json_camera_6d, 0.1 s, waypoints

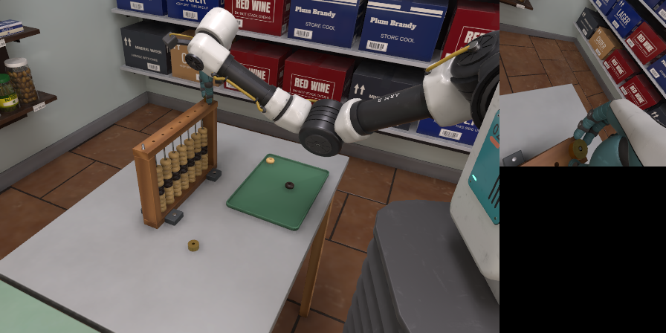R -109 -185 1004, -4 83 56, -17 -56 81, 25, tips 14 27 124, 24 66 125, 6 67 125, -10 41 59, -22 39 53. Base. Camera 650, 4 -82 -57
{"arm": {"position": [-0.109, -0.185, 1.004], "rotation": [-0.984, 0.064, -0.167, -0.174, -0.556, 0.813], "gripper": 0.025, "thumb": [0.014, 0.027, 0.124], "index": [0.024, 0.066, 0.125], "middle": [0.006, 0.067, 0.125], "ring": [-0.010, 0.041, 0.059], "little": [-0.022, 0.039, 0.053]}, "base": [0.000, 0.000, 0.000]}

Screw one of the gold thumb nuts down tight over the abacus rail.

{"arm": {"position": [-0.108, -0.186, 1.006], "rotation": [-0.777, 0.321, -0.541, -0.627, -0.459, 0.629], "gripper": 0.025, "thumb": [0.014, 0.027, 0.124], "index": [0.024, 0.066, 0.125], "middle": [0.006, 0.066, 0.125], "ring": [-0.010, 0.041, 0.059], "little": [-0.021, 0.040, 0.052]}, "base": [0.000, 0.000, 0.000]}
